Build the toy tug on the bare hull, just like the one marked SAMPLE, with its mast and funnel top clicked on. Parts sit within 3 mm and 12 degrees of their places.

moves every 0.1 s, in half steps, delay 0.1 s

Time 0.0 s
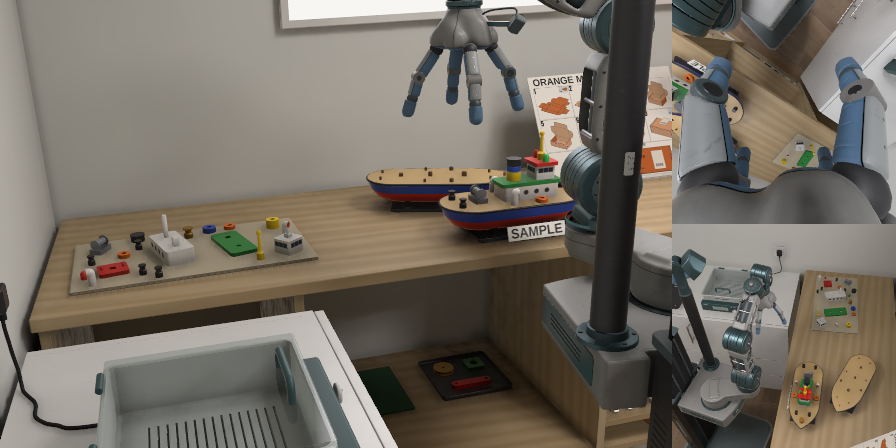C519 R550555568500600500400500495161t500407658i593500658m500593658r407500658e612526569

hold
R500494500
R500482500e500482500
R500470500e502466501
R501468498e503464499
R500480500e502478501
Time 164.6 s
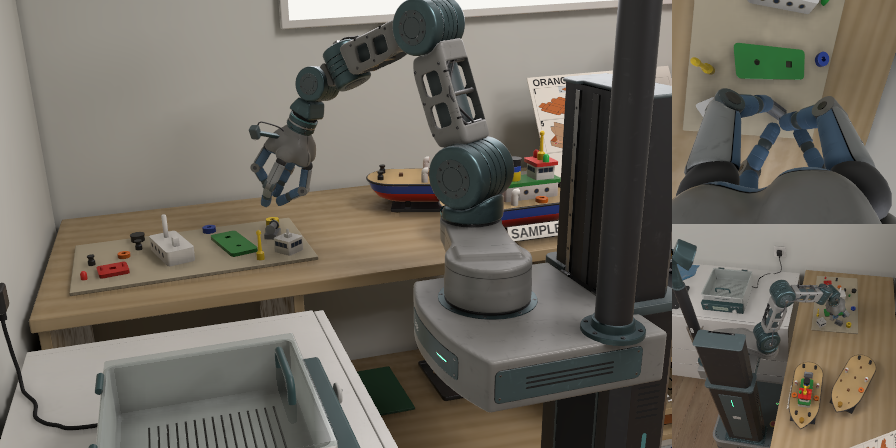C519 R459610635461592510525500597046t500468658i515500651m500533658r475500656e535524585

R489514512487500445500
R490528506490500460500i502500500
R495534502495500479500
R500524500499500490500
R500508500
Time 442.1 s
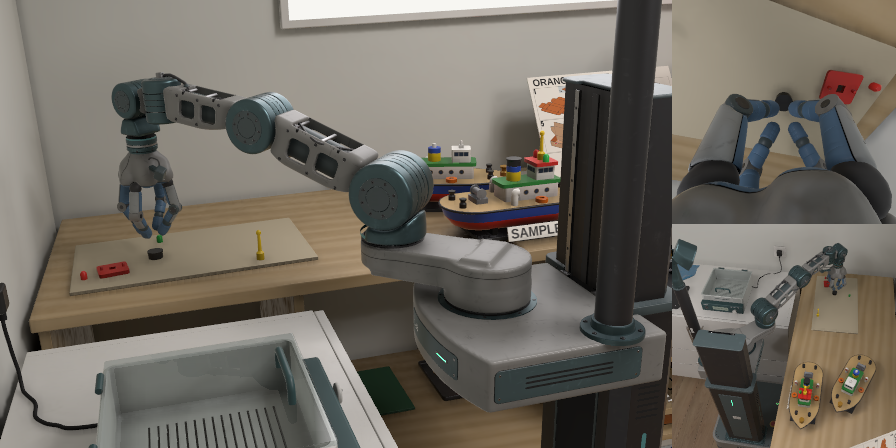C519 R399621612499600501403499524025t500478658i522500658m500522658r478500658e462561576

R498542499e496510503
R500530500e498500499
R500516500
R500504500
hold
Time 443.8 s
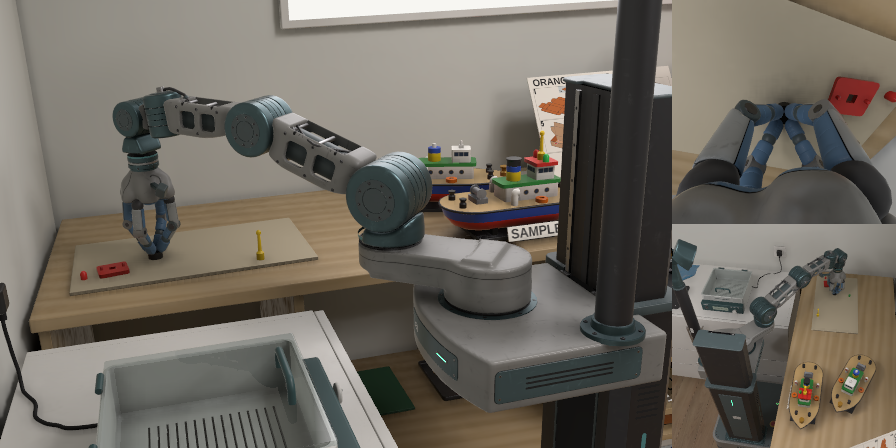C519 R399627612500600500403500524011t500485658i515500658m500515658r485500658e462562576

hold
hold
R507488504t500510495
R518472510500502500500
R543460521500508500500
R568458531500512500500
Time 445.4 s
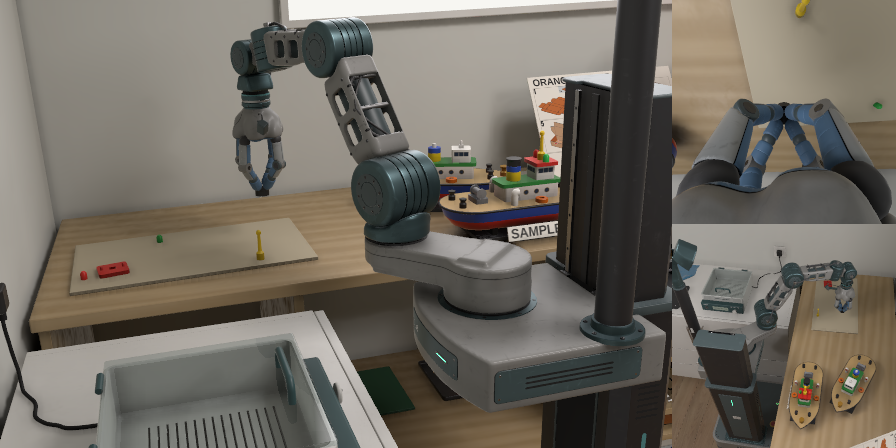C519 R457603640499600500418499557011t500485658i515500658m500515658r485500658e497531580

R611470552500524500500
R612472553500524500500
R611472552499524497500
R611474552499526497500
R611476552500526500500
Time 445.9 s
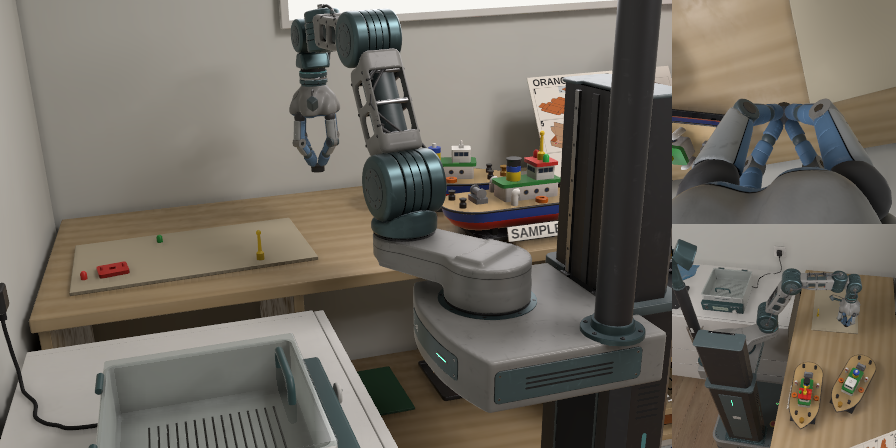C519 R490595655500600500434500575011t500485658i515500658m500515658r485500658e513528586

R614476554500526500500
R612478553500524500500
R612480553500524500500
R615482552501524498500
R614484554500524500500e544524552
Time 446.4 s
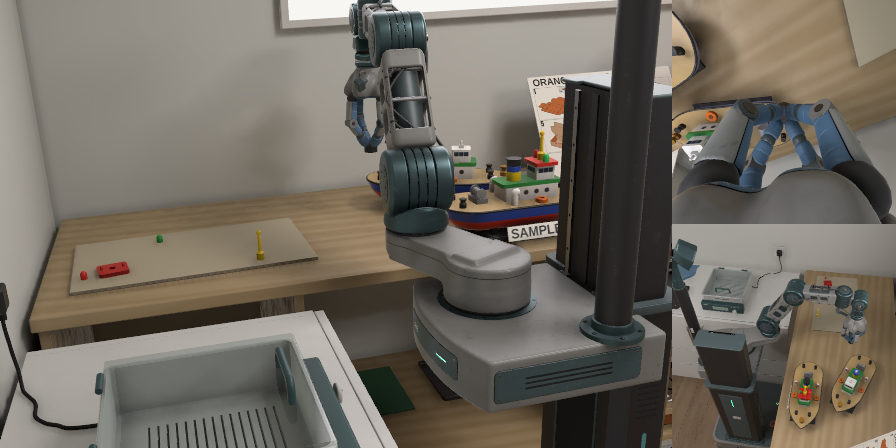C519 R518589668500600500451500587011t500485658i515500658m500515658r485500658e524529595

R611488552500524500500e550530555
R609494551500522500500
R600500546500518500500
R583506539500516500500
R553512527501512498500
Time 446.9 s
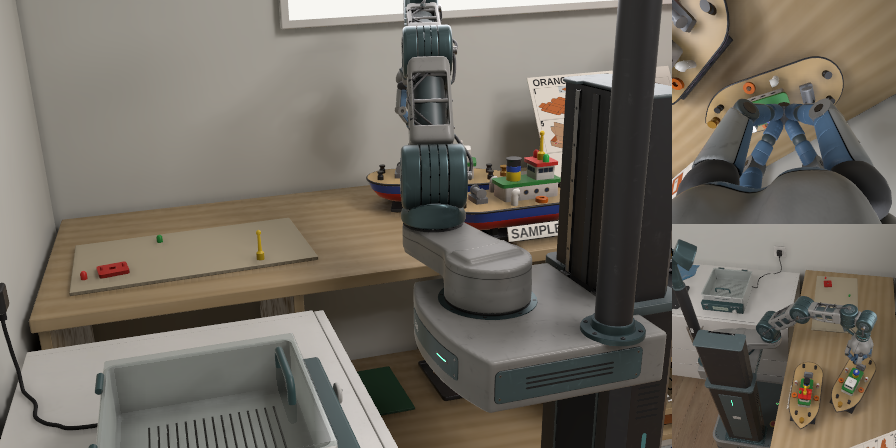C519 R548587682500600499471501596011t500485658i515500658m500515658r485500658e542539612

R531516515503506499500
R515510506
hold
R500500500
hold
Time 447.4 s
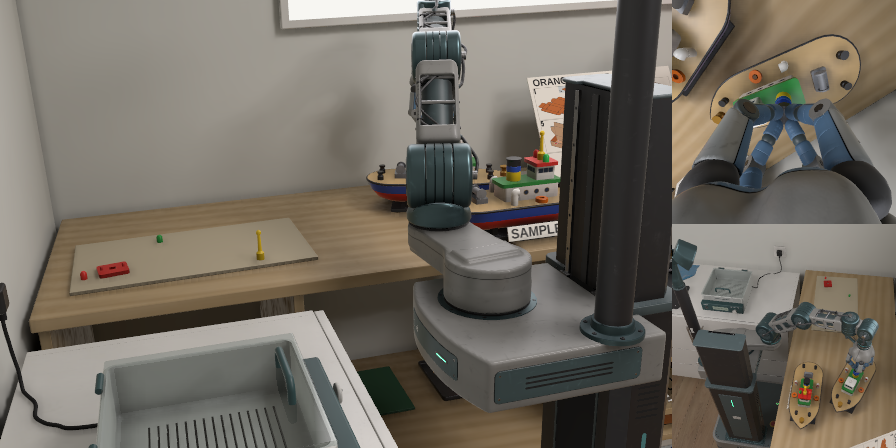C519 R552590684500600500474500596011t500485658i515500658m500515658r485500658e544540614

hold
R500500500
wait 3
R503502499
R503506499
R500510500
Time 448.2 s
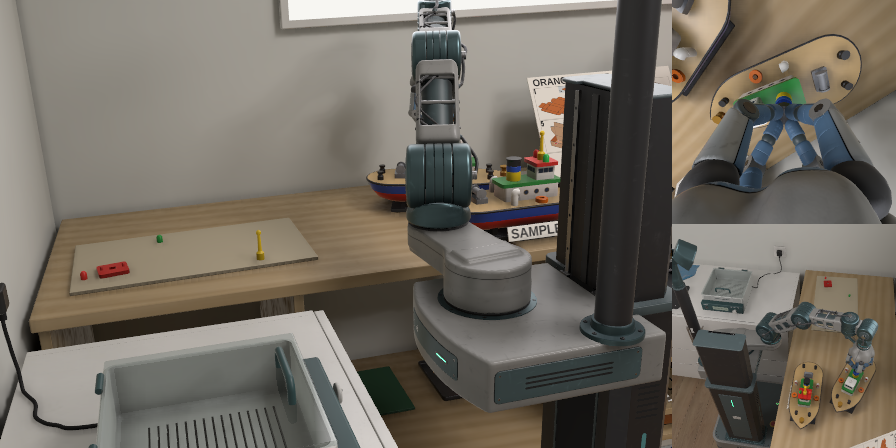C519 R553590684500600500474500596011t500485658i515500658m500515658r485500658e544540614

R497510501
R500510500
R500510500
R500510500
R500506500
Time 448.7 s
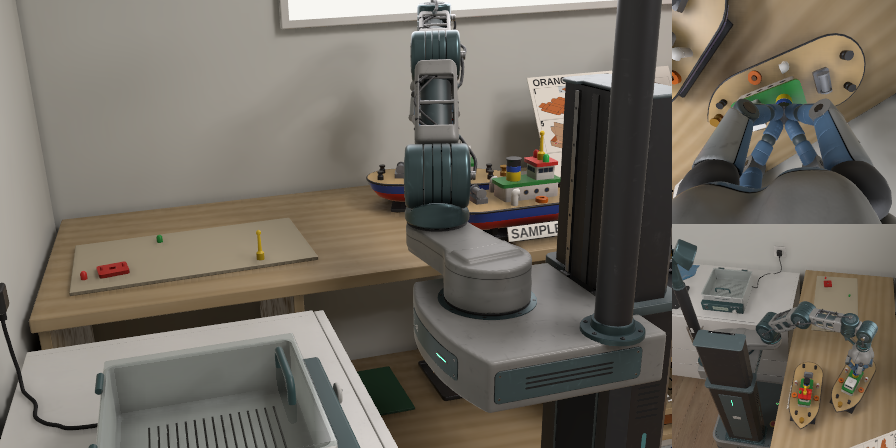C519 R553593684500600500474500596011t500485658i515500658m500515658r485500658e544540613

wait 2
R500506500
R500510500
R500512500
R500516500497502501500
R500518500
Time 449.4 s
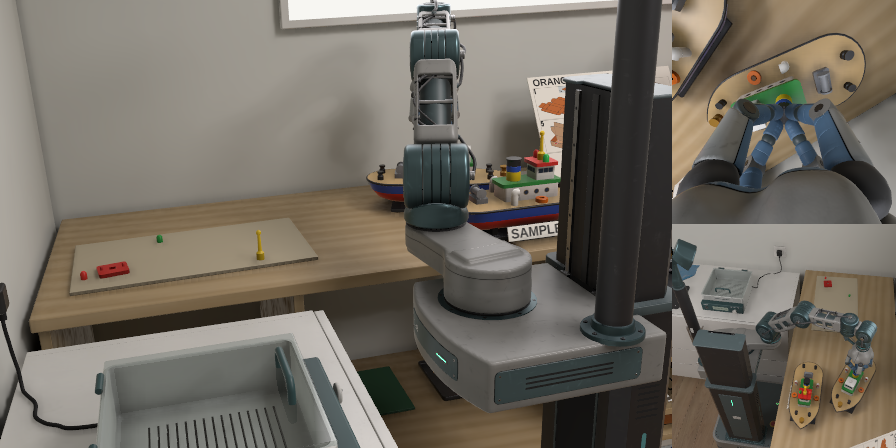C519 R553593684500600501474499596011t500485658i515500658m500515658r485500658e543540613

R500520500
hold
hold
R499514502
R499510502
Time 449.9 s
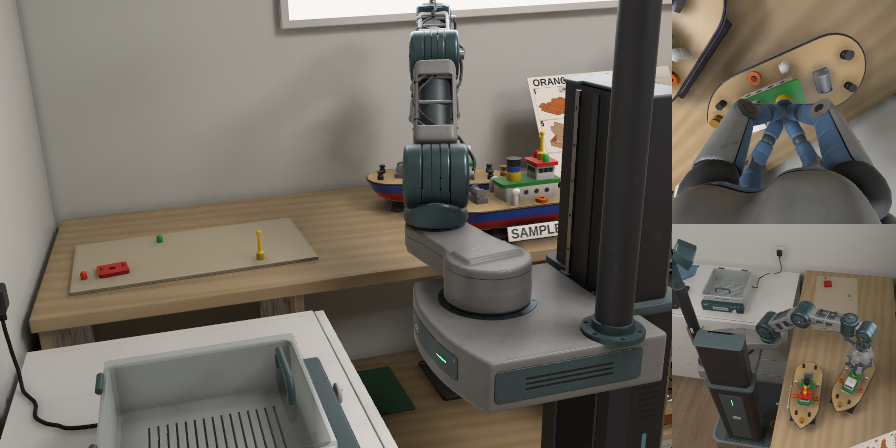C519 R553593684500600501474499597011t500485658i515500658m500515658r485500658e543540613

R500504500
R500498500
R500494500
R500492500
hold
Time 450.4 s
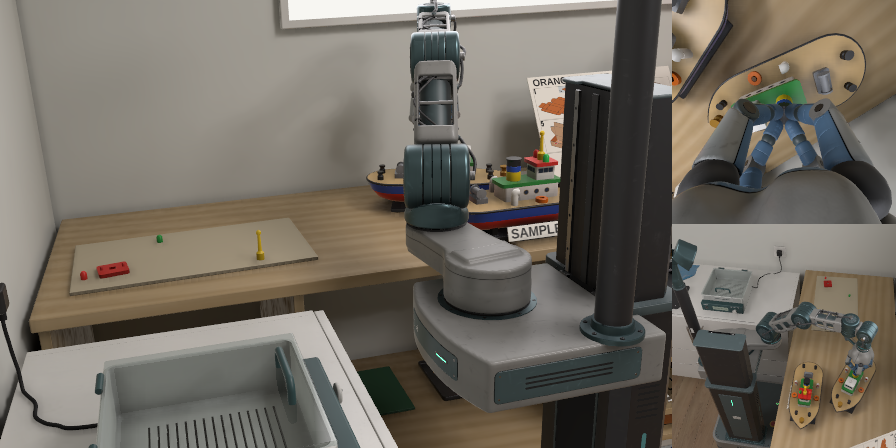C519 R553593684500600500474500597011t500485658i515500658m500515658r485500658e544541614

hold
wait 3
R500500500
R500502500
R500504500
R498504499
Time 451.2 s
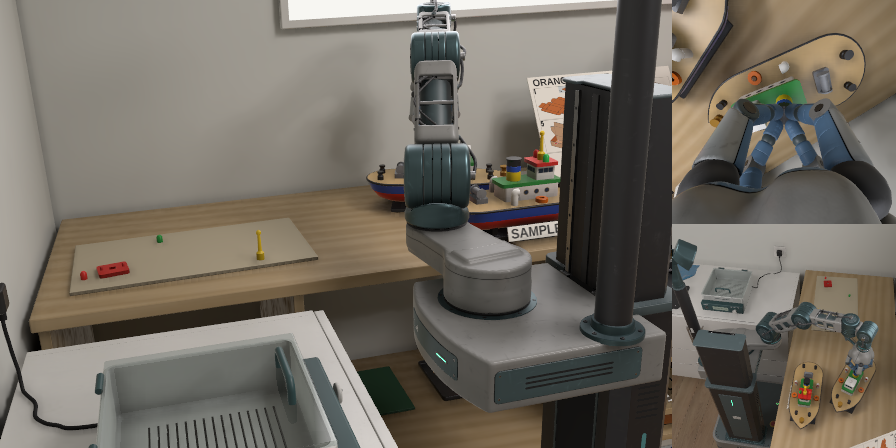C519 R553593684500600500474500597011t500485658i515500658m500515658r485500658e544541614

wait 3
Rt500509496i488500494m500487494r512500494
Rt500503497i495500496m500495496r505500496
Rt500496499i503500499m500503499r497500499
Rt500493500i506500500m500506500r494500500
R500500500t500493500i507500500m500507500r493500500
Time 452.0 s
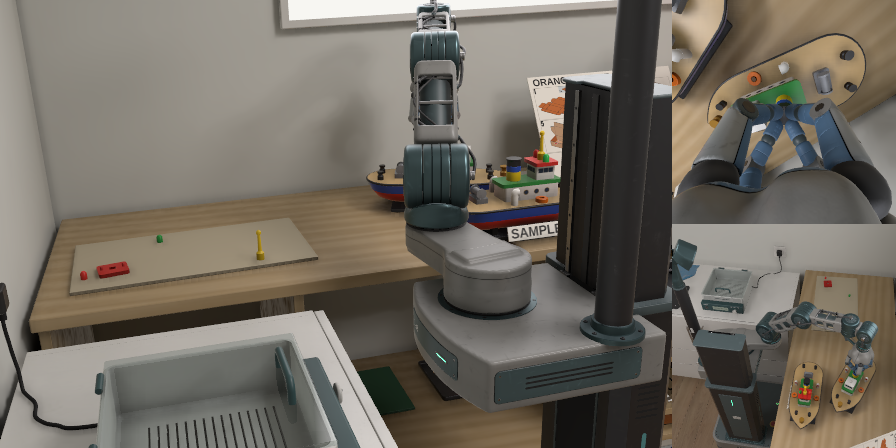C519 R553593684500600500474500597012t500485657i516500657m500516657r485500657e544540614

Rm500505500
Rt500499500i502500500m500502500r498500500
hold
hold
hold
R500488500t500498500i502500500m500502500r498500500
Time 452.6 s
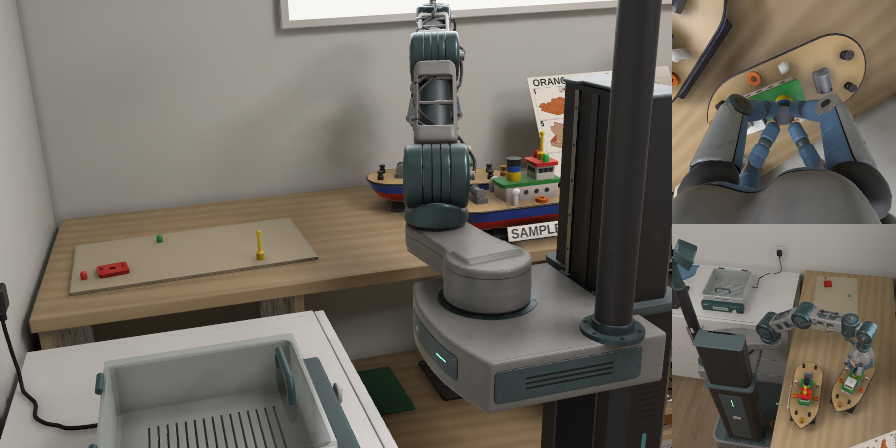C519 R553593684500600500474500597025t500478657i522500657m500522657r478500657e543541614

R497476498500498500500e507492499
R476472486500494500500e492482486
R447476473500490500500e470474472
R412484461502486501500
R396492452501484503500
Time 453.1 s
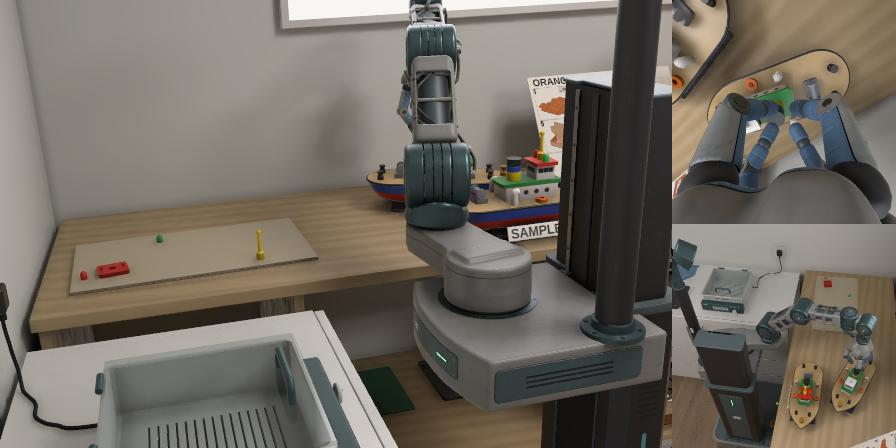C519 R542588679499600501468499595029t500476657i524500657m500524657r476500657e538535608

R389500445501482503500
R385508443501482503500
R385512443501480503500
R390512446501478503500e423510457
R390514446503478504500e426512457
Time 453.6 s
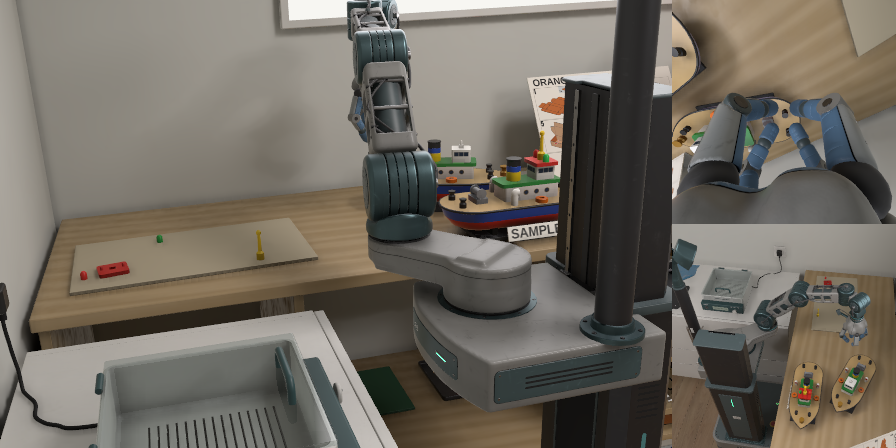C519 R512588665495600502451496587029t500476657i524500657m500524657r476500657e513538596

R387516444503478504500
R387518444502476501500
R389518445502476501500
R389518448503476504500
R389518445503476504500
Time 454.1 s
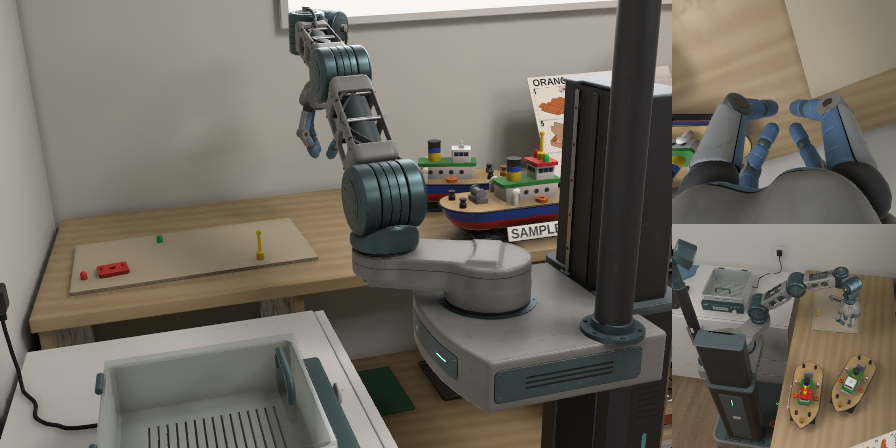C519 R485592652492600503435492576029t500476657i524500657m500524657r476500657e498543586

R389520445503476504500
R389520448504478502500
R389520448505478503500
R390520446504478505500
R390522446504480505500
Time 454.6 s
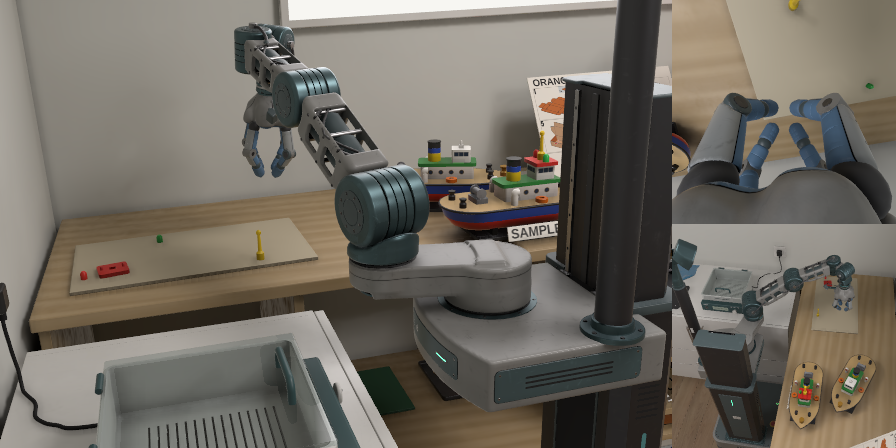C519 R455598638488599505421488560029t500476657i524500657m500524657r476500657e483550575

R389524448504482505500
R389524448504482505500
R390524446504484505500
R392526447504486505500
R391528449504486505500
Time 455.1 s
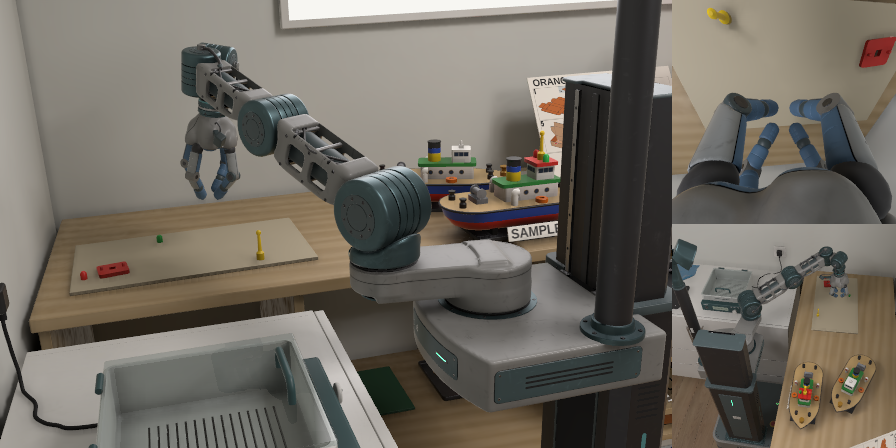C519 R425604623484599506413483546029t500476657i524500657m500524657r476500657e469560567

R390528451504488505500
R390530451504488505500
R393532450504488505500
R396534452504490505500
R407532458503490504500
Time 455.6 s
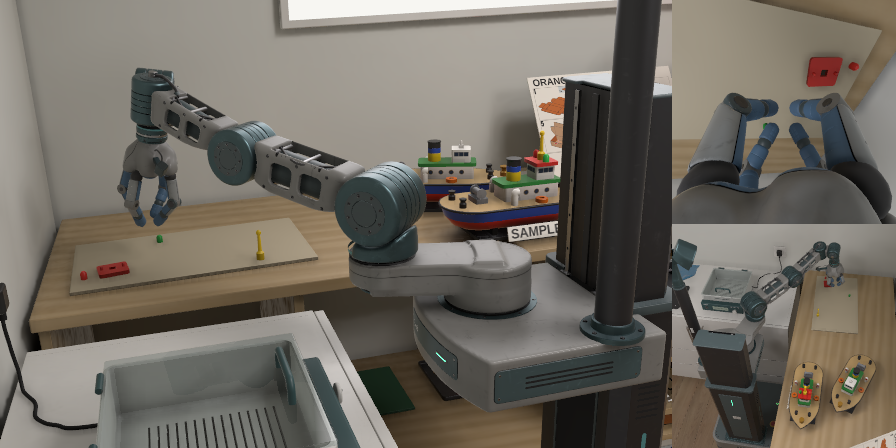C519 R396612609481598508408480535029t500476657i524500657m500524657r476500657e456571562

R418530466501490503500
R439526478501492503500
R460520485
R480508491500498504500
hold
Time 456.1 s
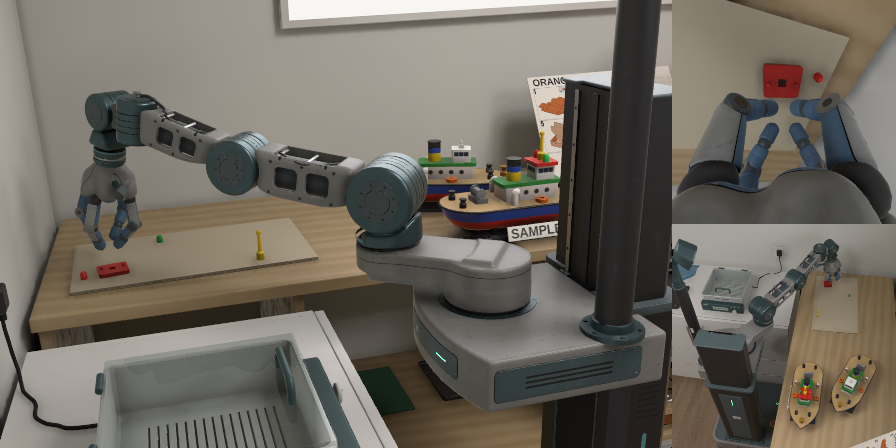C519 R379620601481598508406479529029t500476657i524500657m500524657r476500657e454576567

R501498503
hold
hold
hold
hold
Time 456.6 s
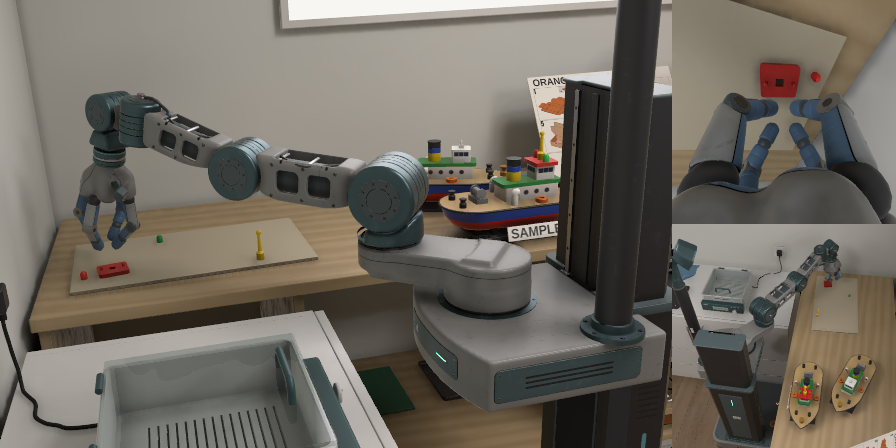C519 R379620602480598508407478528029t500476657i524500657m500524657r476500657e454579568

hold
Ri494500500r494500499
Ri486500494
Rr493500500
R500500500i487500493r491500501
Ri487500492r492500501
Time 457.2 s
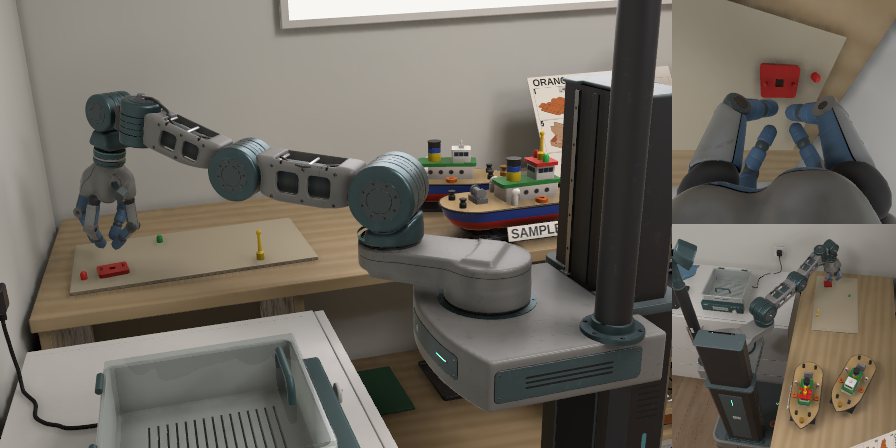C519 R379620602480598508407478528029t500476657i513500654m500524657r471500657e454579569

Ri488500492
Ri488500491
Ri489500491
Ri489500491
Ri490500490
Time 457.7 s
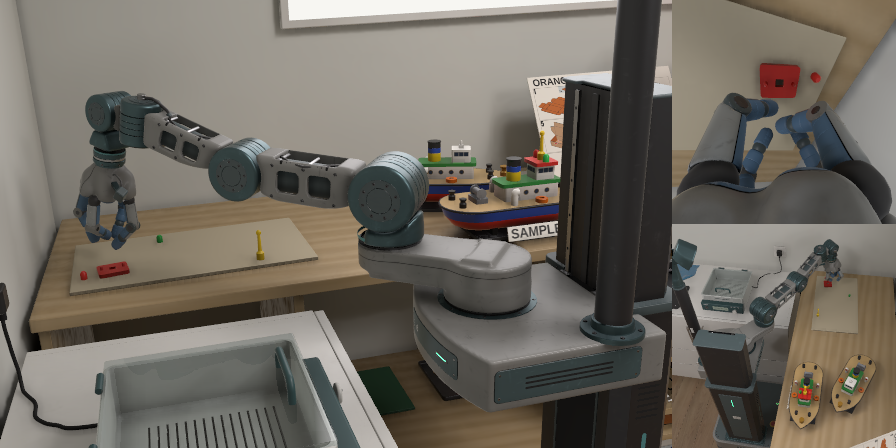C519 R379620602480598508407478528029t500476657i495500641m500524657r463500658e454579569

Ri490500490
Ri491500489
Rt500509501i491500489m500494501r507500501
Rt500514497i492500489r506500502
Rt500516494i494500490m500494500r506500501
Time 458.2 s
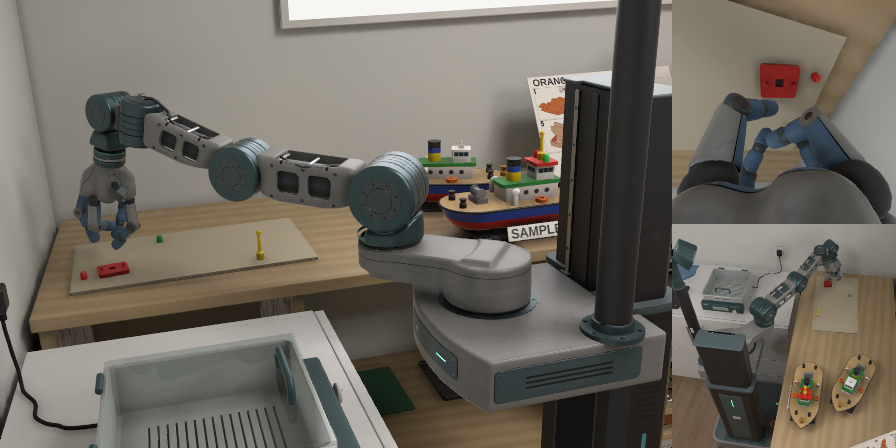C519 R379620602480598508407478528026t500478658i482500627m500523658r464500658e454579569

Rt500519491i496500492m500493499r506500501
Rt500517492i498500494r506500501
Rt500515493i499500495r506500501
Ri499500495r507500500
Ri500500495r509500499
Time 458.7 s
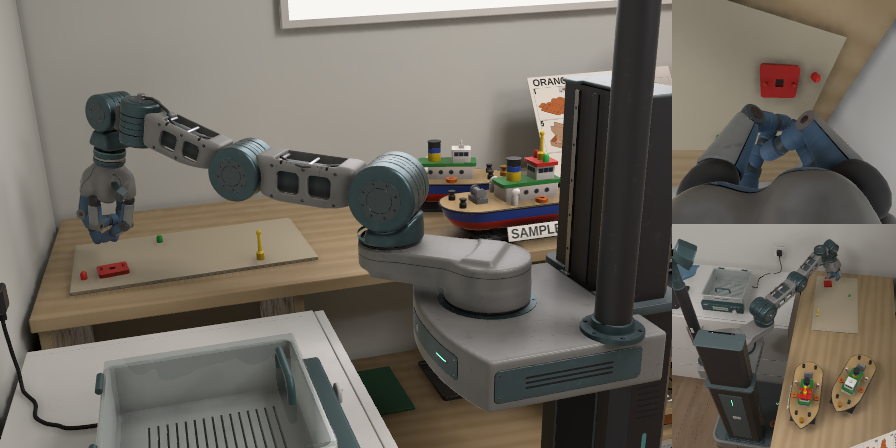C519 R379620602480598508407478528000t500504648i476500615m500517658r474500660e454579569

Ri500500495r509500498
Ri500500495r508500498
Ri500500495
Ri500500495
Ri500500495
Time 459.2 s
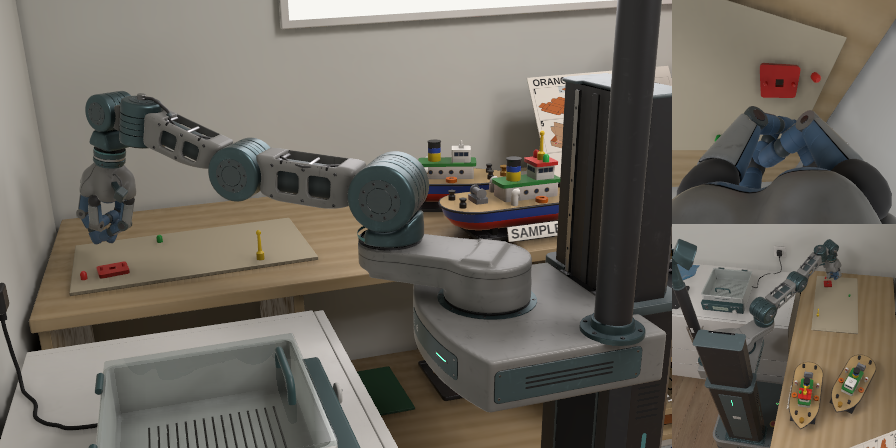C519 R379620602480598508407478528000t500506648i476500608m500517659r485500658e454579569

R500502500i500500495
R500514500i500500495
R500526500499500497500i501500495
R500532500i501500496e508508514
R499532497499498497500i501500497
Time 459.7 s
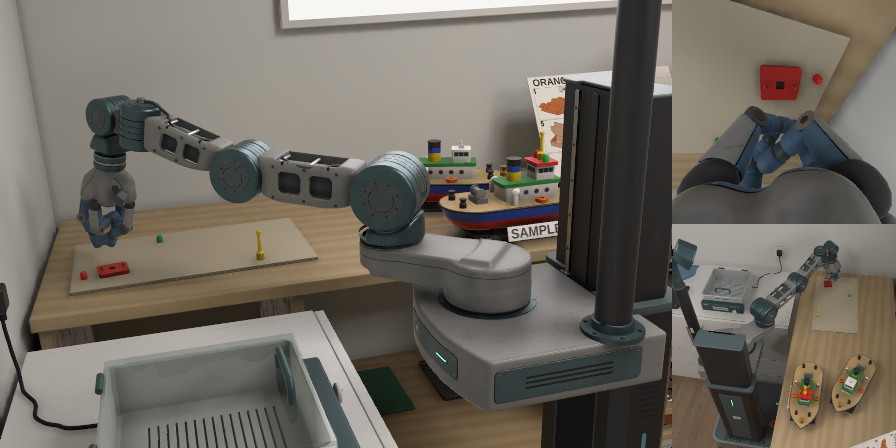C519 R379623602480598508407479529000t500506648i476500601m500517659r485500658e454580569

R502532501e510510515
R499530497e513510514
R503518495e510504510
R508506486e513500505
R512500479e519492503
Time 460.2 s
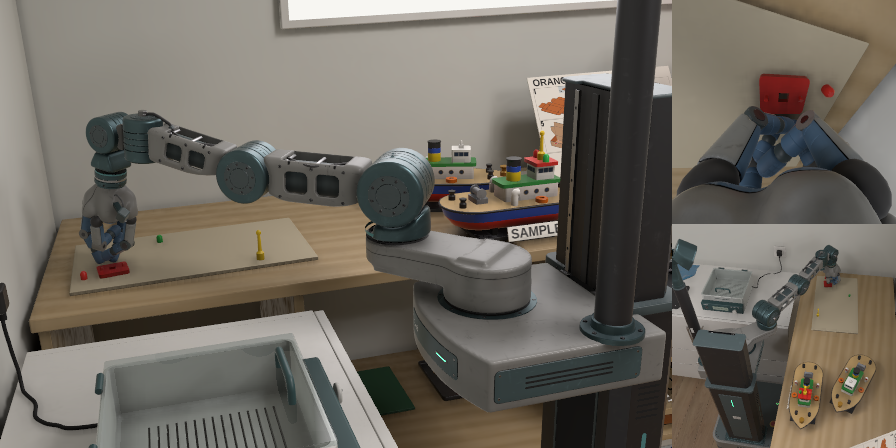C519 R379630601482598508406480528000t500506648i477500598m500517659r485500658e458581572

R515498474e522486501
R517498468r501500500e526482498
R518500467r502500499e529482498
R517500468r503500499e527480497
R515500472r503500499
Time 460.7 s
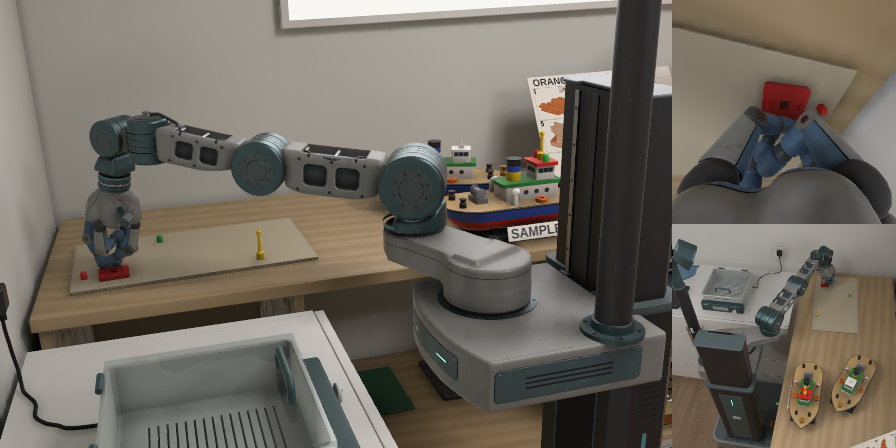C519 R383630593481598508406480528000t500506648i477500598m500517659r486500658e465576572

R514500475r502500499
R511500481
Rr501500499
hold
hold
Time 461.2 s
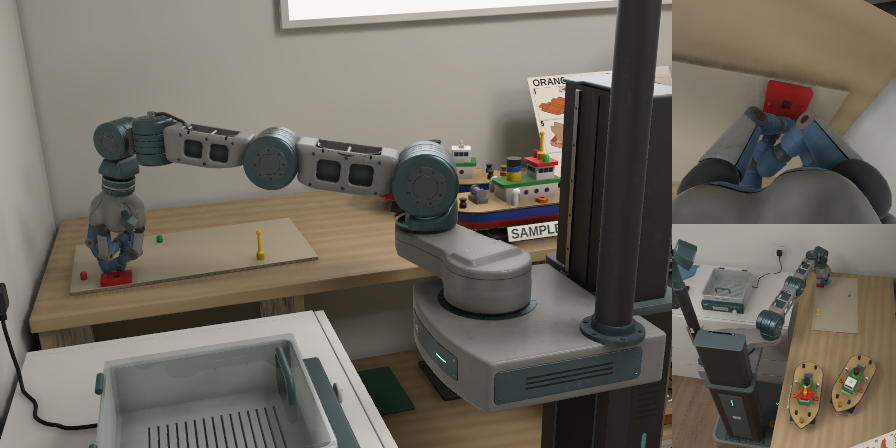C519 R386630589481598508406480528000t500506648i477500598m500518659r486500658e468575570

R499500502r501500500
R498500504
R499498502
R499488502
R499476502
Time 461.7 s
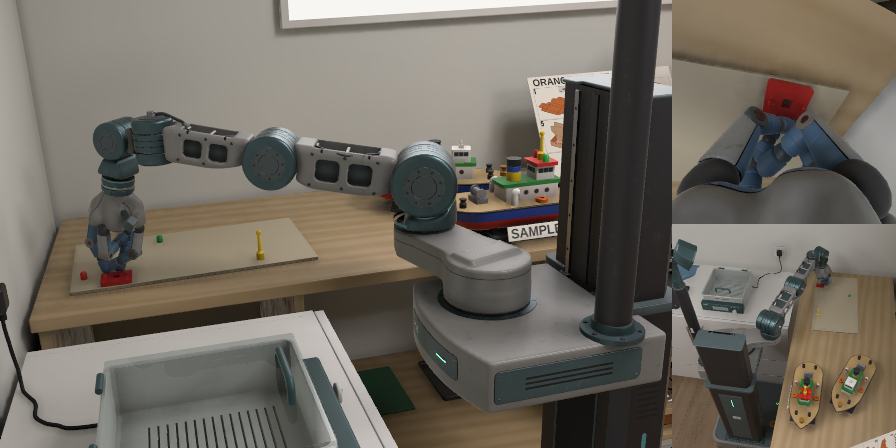C519 R385630589481598507406480528000t500506648i477500598m500517659r486500658e467576571

R498470503
R499470502
R499480502
R500492500
hold
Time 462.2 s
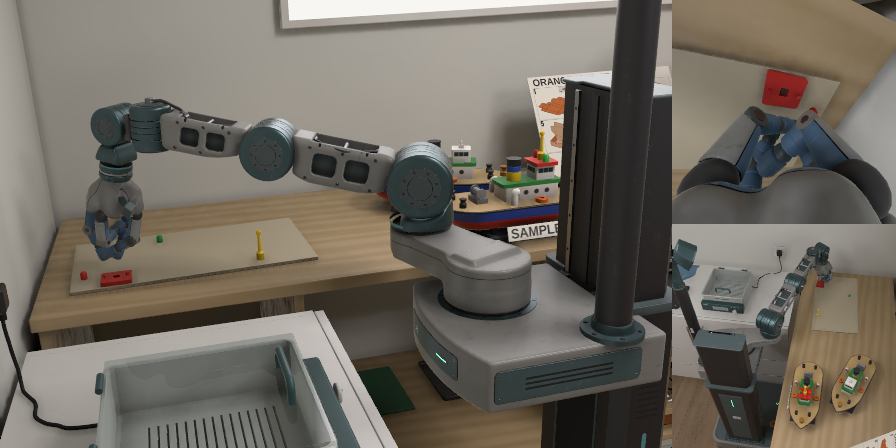C519 R385624589481598507406480528000t500506648i477500598m500517659r486500658e466571570

hold
R499480497498508499500t500470510i533500552m500508499r488500500
R501464494495514497500t500460510i550500556m500520499r477500500
R501466489495516493500t500458508i562500549m500525499r476500499
R500476491494514490500t500475502i546500521r481500500
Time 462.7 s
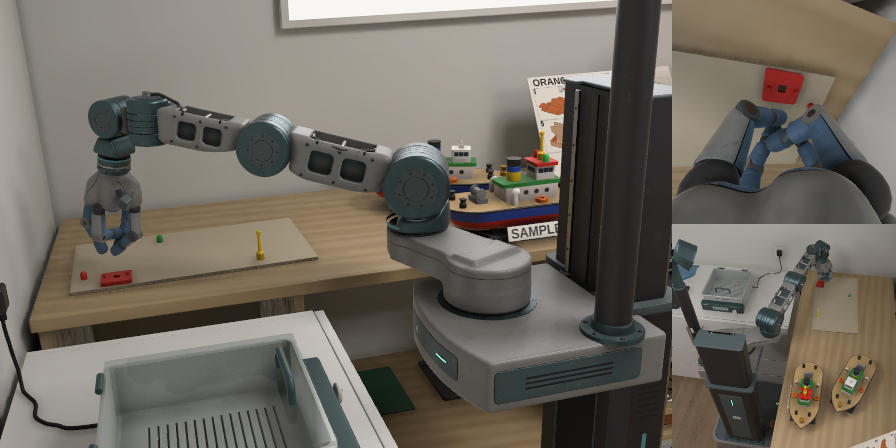C519 R385620589483598507407481533021t500483656i495500637m500524658r477500658e465569569

R500482488494514490500t500487500i527500507
R501484489494514490500t500495500r495500500
R501482489495512488500m500501500
R502492488495512488500
R504514484498514492500
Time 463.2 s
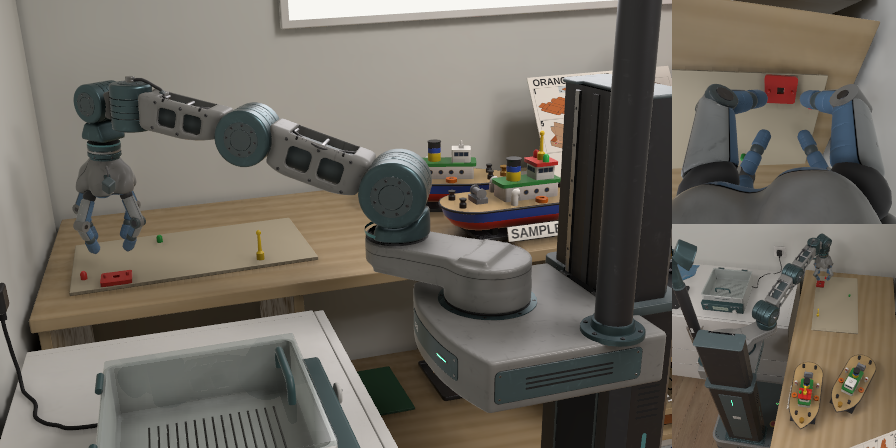C519 R385614586494600502412493546066t500458657i542500657m500543658r458500658e456562561

R506524494498512495500
R504516500499506497500e500506504
Re503500506
hold
R500498500
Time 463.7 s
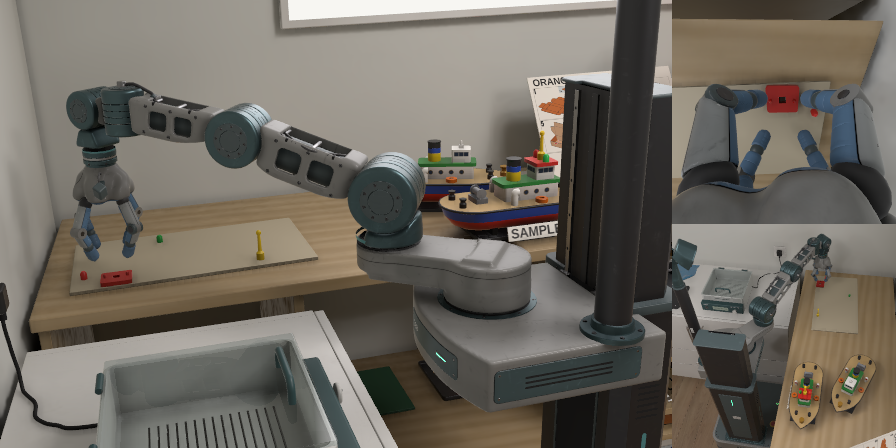C519 R387617584497600501415497552066t500458657i542500657m500543658r458500658e455562561

hold
hold
hold
R501516498
R501532498499500497500
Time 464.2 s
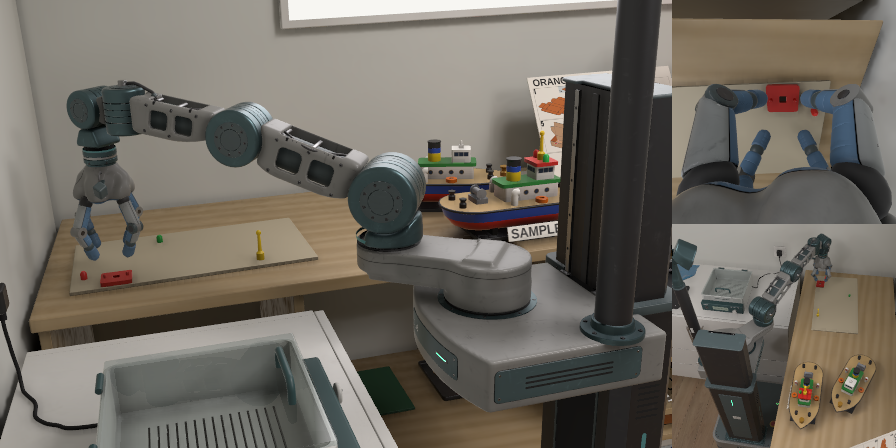C519 R386617584497600501415497552066t500458657i542500657m500543658r458500658e455562561

R501544503497500496500
R498546499497500496500
R501542498
R500530500
R500516500
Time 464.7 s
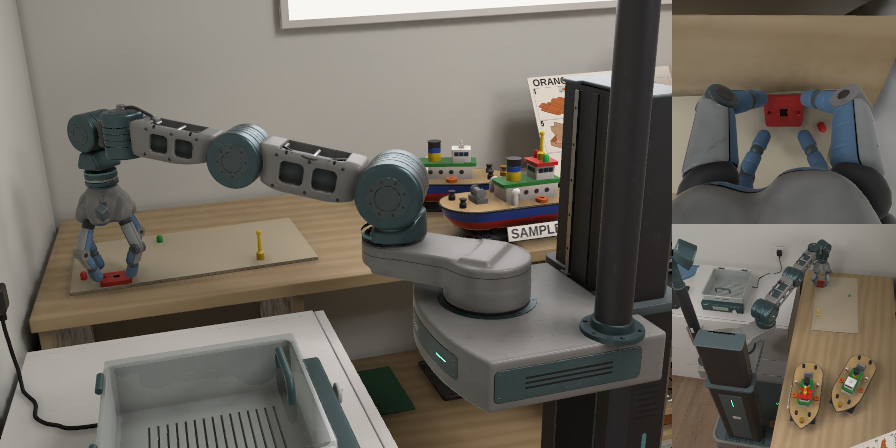C519 R387628584500600500415500552066t500458657i542500657m500543658r458500658e454572563

hold
hold
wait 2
Rt500512500i489500500m500488500r512500500
hold
Rt500512500i488500500m500488500r512500500
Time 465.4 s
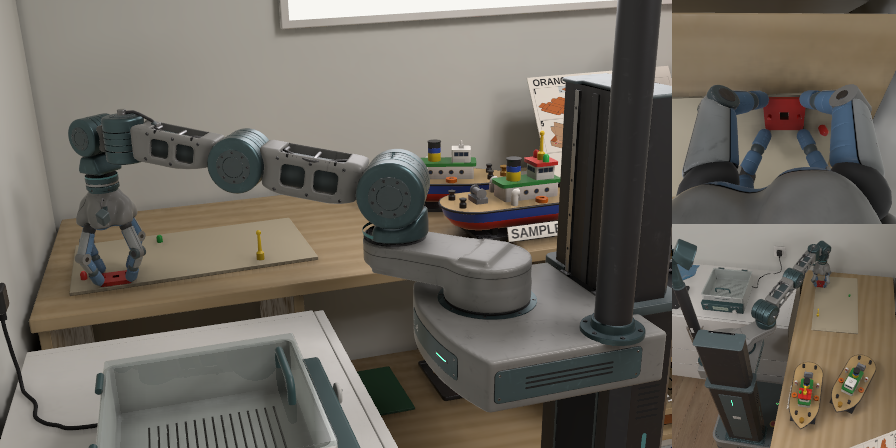C519 R387630584500600500415500552057t500463658i539500657m500538658r462500658e454574563

Rt500503499i496500499m500496499r505500499
Rt500506497i492500496m500491496r508500496
Rt500509496i487500495m500486494r513500494
hold
hold
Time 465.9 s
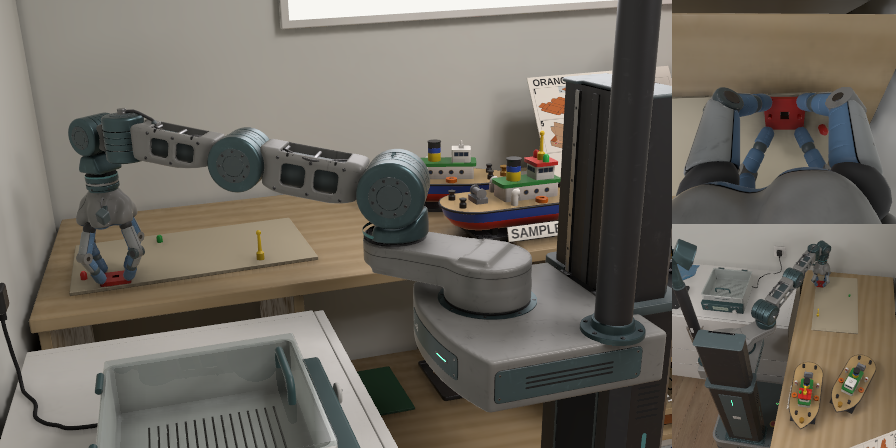C519 R387629584500600500415500552051t500465658i536500658m500535658r466500658e454574563

hold
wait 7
R507490504500502500500
R518476510500504500500
R542464523500506500500
R566462537501510498500
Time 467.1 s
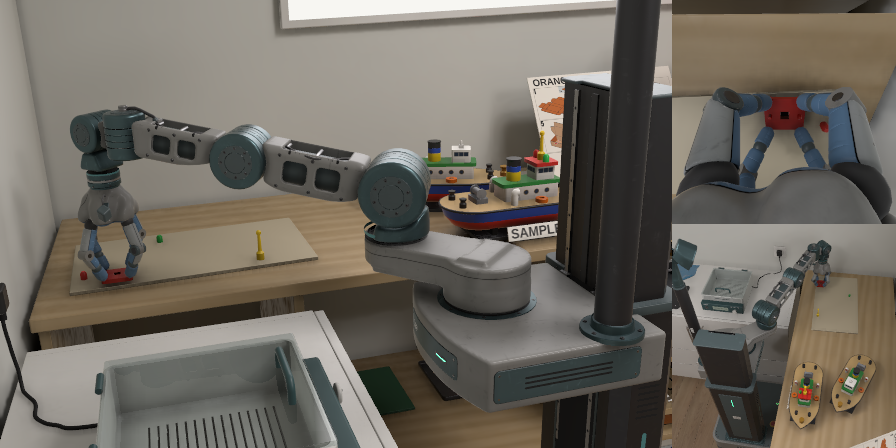C519 R388627585500600500415500553051t500465658i536500658m500535658r466500658e456571564

R589460549498516499500
R601460553498520499500
R606462556498524499500
R609464556499526497500
R609466556499528497500
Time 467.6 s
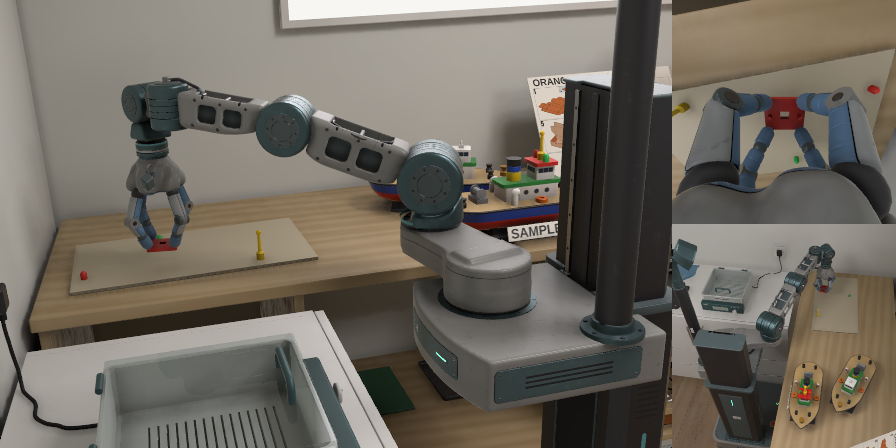C519 R414616599499600500426499568051t500465658i536500658m500535658r466500658e481559577

R609468558499532497500
R609470558499536497500
R609470558499538497500
R609470558499538497500
R609472560499540497500
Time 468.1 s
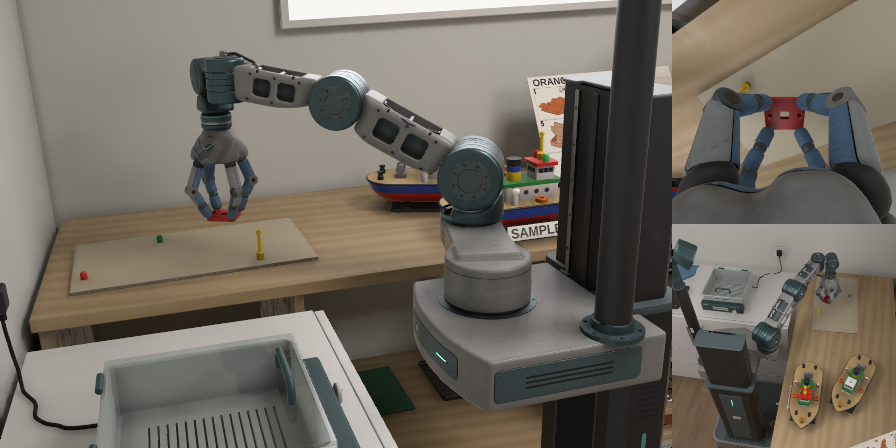C519 R443607615499600500451500587051t500465658i536500658m500535658r466500658e504551584

R609474560499540497500
R609474558498540499500
R609474558500538500500
R609476558501536498500
R608478560499536497500
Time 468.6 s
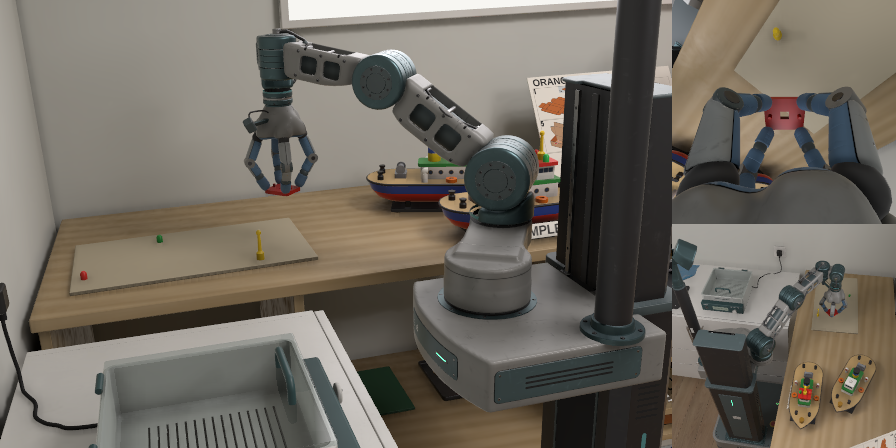C519 R469601629499600500481500598051t500465658i536500658m500535658r466500658e520545588

R609478560499536497500
R610478561499536497500e543476526
R609478558498536499500e534478530
R607480559498534499500e536476529
R609482558499534497500e535478528
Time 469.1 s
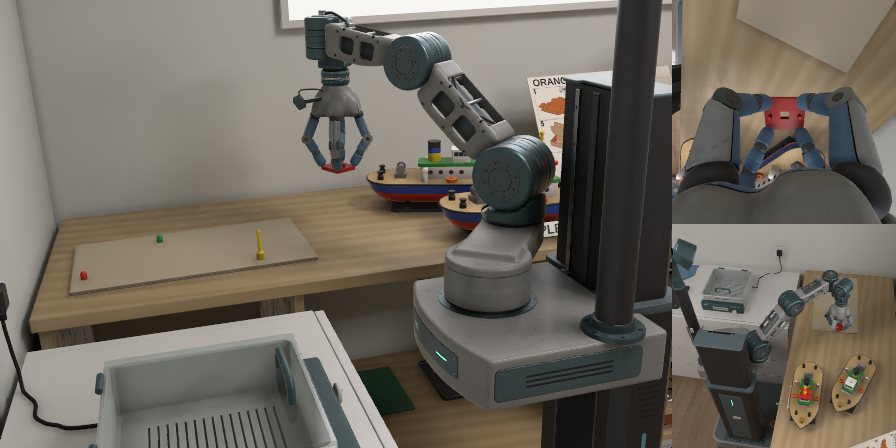C519 R501594646499600500518501598051t500465658i536500658m500535658r466500658e536538595

R611480559501534498500e541478525
R607482559501534498500e547480519
R609484558501534498500
R609486558501534498500
R609488560501538498500
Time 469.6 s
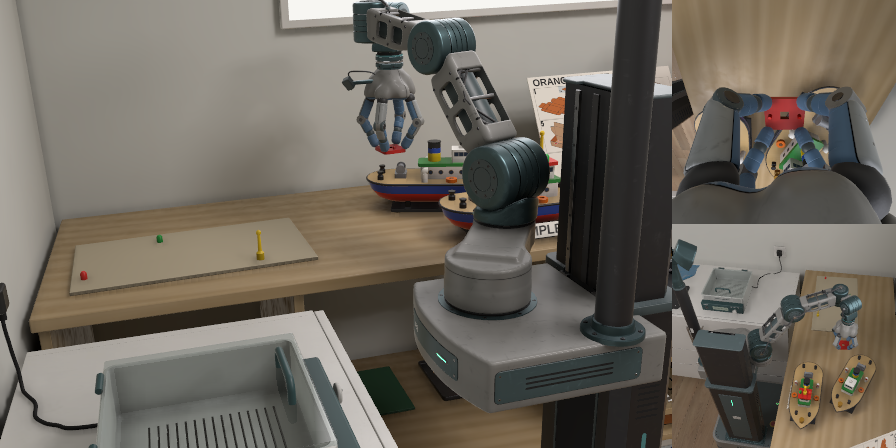C519 R531589662499600500548501588051t500465658i536500658m500535658r466500658e548533602

R607488559501540498500
R590492548501536498500e524492515
R569496536503528499500e526498510
R560496533503522499500e523500508
R557496534502520501500e528504511
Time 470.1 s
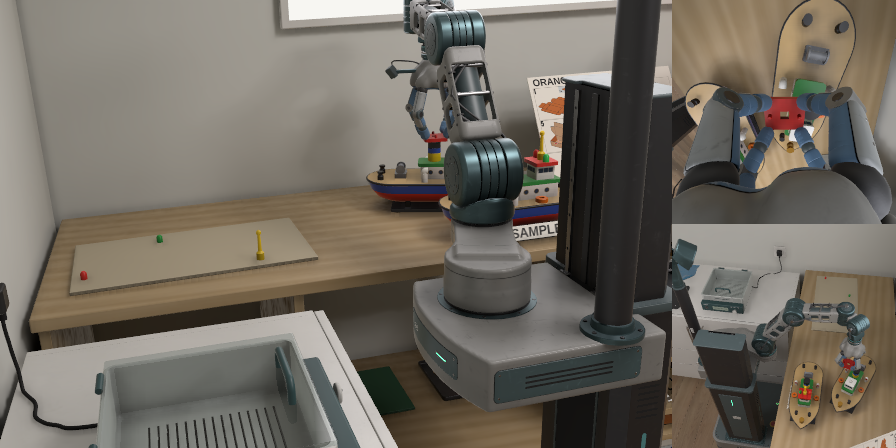C519 R553588674500600499571501571051t500465658i536500658m500535658r466500658e552531605

R564500538502518501500e541518525
R567508537503514499500
R545518527
R514524512501502498500
R501516503
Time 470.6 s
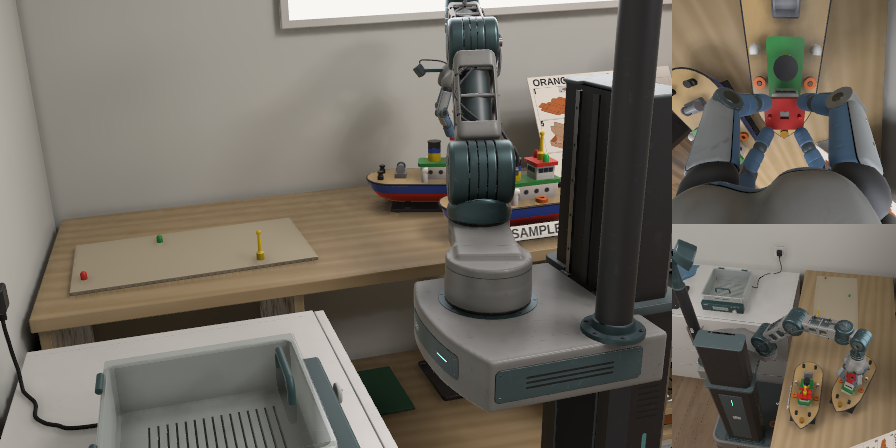C519 R568590682500600500580500560051t500465658i536500658m500535658r466500658e560535611

R500506500500500500500
R500500500
hold
hold
R499500497e507496495
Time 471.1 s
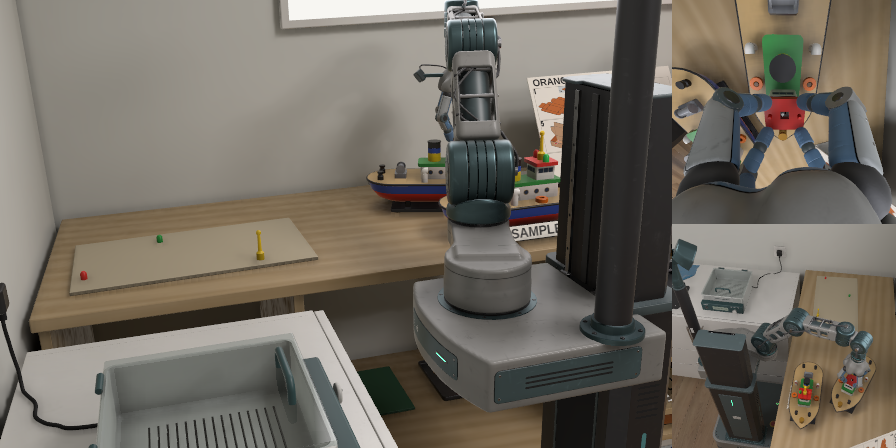C519 R568592682500600500580500560051t500465658i536500658m500535658r466500658e560535611

R499502497
R499504497
R500508500
R500508500
R500508500
